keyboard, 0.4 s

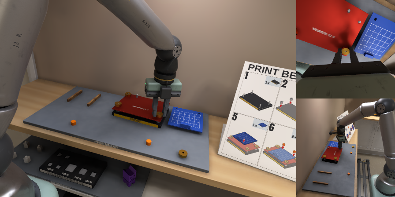R 71 348 565, 0 100 0, 99 0 16, 24. Camera 1261, 4 46 88, 100 -9 0

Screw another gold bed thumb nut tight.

> w1 e48 x11
